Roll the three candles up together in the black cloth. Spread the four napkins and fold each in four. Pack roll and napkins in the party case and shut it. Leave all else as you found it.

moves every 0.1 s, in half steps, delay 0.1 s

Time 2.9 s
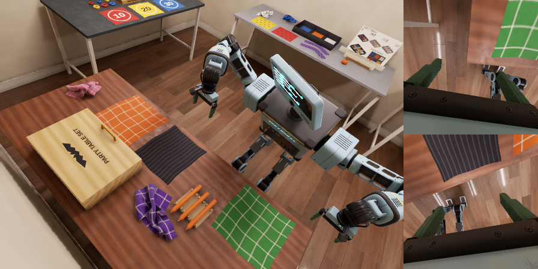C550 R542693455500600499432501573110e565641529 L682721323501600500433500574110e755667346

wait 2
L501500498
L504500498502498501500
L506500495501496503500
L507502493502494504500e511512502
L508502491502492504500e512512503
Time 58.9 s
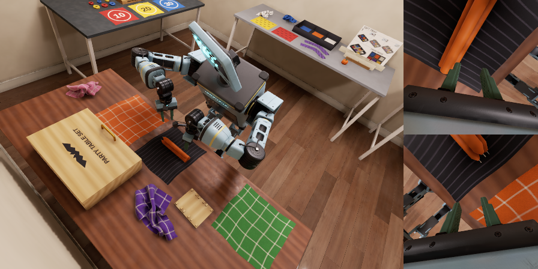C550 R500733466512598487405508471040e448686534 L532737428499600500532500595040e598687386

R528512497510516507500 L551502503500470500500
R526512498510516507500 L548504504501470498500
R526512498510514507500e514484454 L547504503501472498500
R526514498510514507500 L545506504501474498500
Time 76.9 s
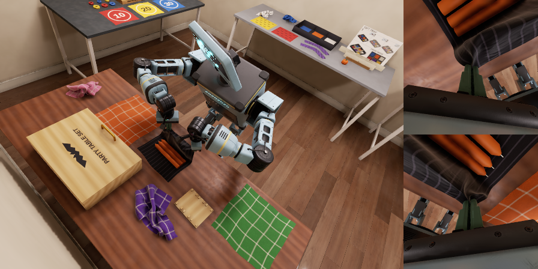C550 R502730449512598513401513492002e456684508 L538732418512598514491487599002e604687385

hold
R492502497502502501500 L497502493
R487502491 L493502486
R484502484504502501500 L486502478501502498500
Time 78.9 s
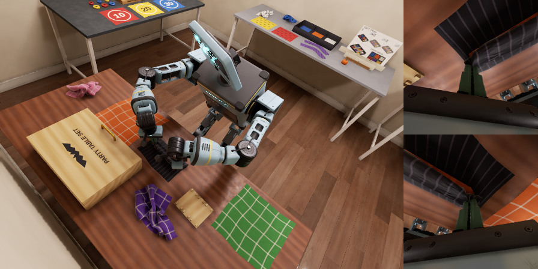C550 R485738428517597520401517499002e465688494 L519739396517597520495481598002e587691392

R486514488 L491514484
R492508494
R497504498
hold
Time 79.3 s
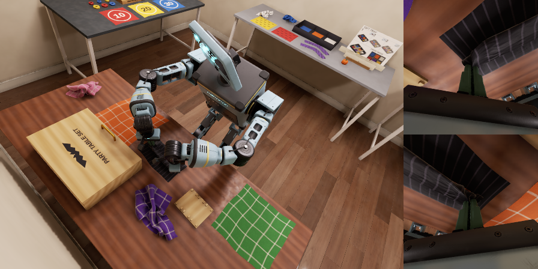C550 R483739426517597520401517499002e466689492 L518741394516597520495481598002e585691393

hold
R497502501500492500500 L501502496500508500500
R497500501498484499500 L501500496501516503500
R500500500495476497500 L499500497501524506500
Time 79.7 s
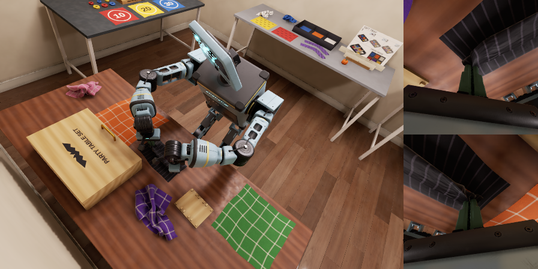C550 R483739426516597520402517495002e466689492 L517741394517597519499480598002e585691393

R500498500493468496500e497496505 L499498497503532507500
R498498499493464496500 L501498498503536507500e501494498
R498498499493464496500 L500498500503536507500
R500498500493464496500 L498498499503536507500
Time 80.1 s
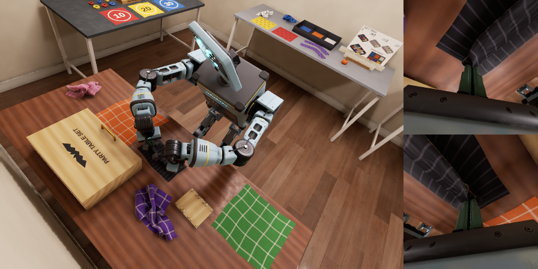C550 R483739426515597519406520472002e466689493 L517740394516597518523479595002e585691393

R500500500493464496500 L498500499503536507500
R501498498493464496500 L498498499504536508500
R501498498493464496500 L500498500504536508500
R501498498493464496500 L498498499502536508500
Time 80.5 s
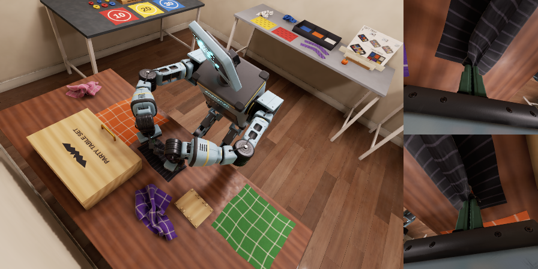C550 R484738426514598517418521447002e466690493 L517740394515597517549478584002e585691393

R500498500493464496500 L498498499502536508500
R498498499493464496500e498494503 L498498499503534507500
R498500496493464496500 L499500497504534505500e497494501
R498500496495464497500 L498500496504536505500
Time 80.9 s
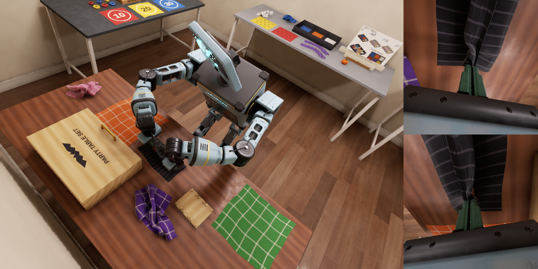C550 R483738425513598515439520423002e466689493 L516740394514598515573479566002e585691392

R497502498496464495500 L498500496503536507500
R497502498496464495500 L498502496503536507500
R497502498495464497500 L498502496503536507500
R497502498495464497500 L498500496503536507500
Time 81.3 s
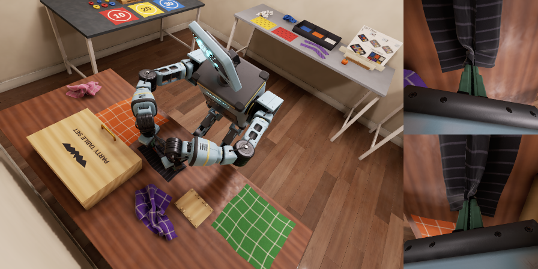C550 R483738424512598515463518409002e466690493 L515740393513598514589482543002e585692392

R497500498495464497500 L499500494501536506500
R497500498495464497500 L498502496502536504500
R497502498495466497500 L497502498504536505500
R497502498495472497500 L497500498502528504500
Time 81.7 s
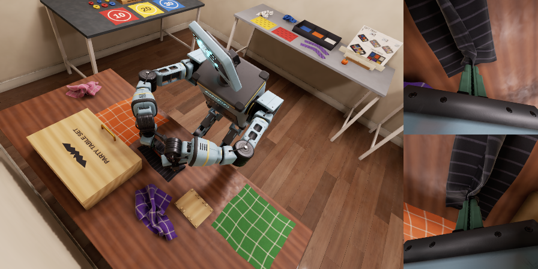C550 R482739424511598514489515402002e466691493 L515740392512598513597485517002e585692393

R498500499497480498500 L499500497501520503500e500494500
R498500499498488499500 L501500498501512503500
R500500500500496500500
hold
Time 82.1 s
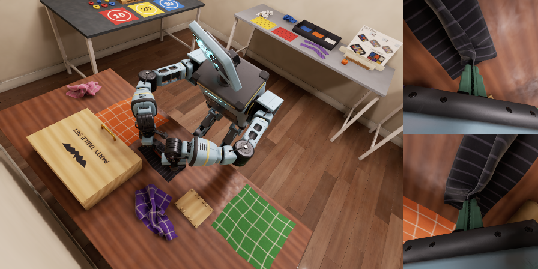C550 R482739423511599513499513401002e466691493 L515740392512598513599487507002e585692393

hold
L500500500
R500500500500500500524 L500500500500500500524
hold
hold
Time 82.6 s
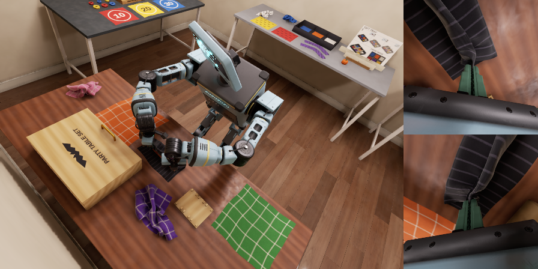C550 R482739423511599513498513401008e466691493 L515740392512598513599487507008e585692393

hold
R500500500
hold
hold
hold
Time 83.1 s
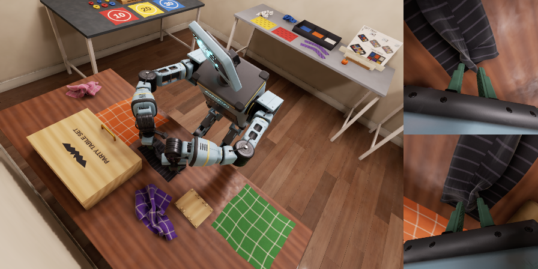C550 R482739423511599513498513401026e466691493 L515740392512598513599487507026e585692393

R499494502e499488502 L501494498498498499500
R496486502499502502500 L503486499497496501500
R495478504498506503500 L504478498496494502500
R497474505497512505500 L507474497495490504500
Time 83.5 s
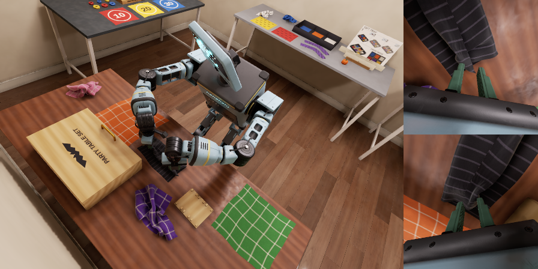C550 R482736424510599512496512401026e465689494 L515737392511599511599488510026e586690392

R498476506496518507500 L508476498495482504500
R497482508496524507500 L507482500492476504500
R498486506496528507500 L507486500492472504500
R500488507496530507500 L508488503493470503500
